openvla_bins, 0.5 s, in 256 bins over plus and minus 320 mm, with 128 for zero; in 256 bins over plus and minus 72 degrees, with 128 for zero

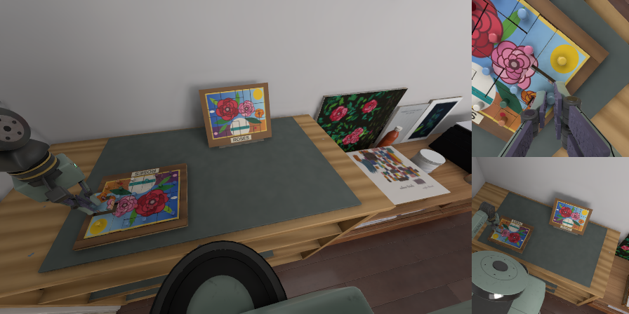R -395 125 425, 0 68 73, -65 56 -52, 9. Base. Camera 466, 0 -68 -73

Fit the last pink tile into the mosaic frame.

128 134 135 128 127 127 0 128 128 128
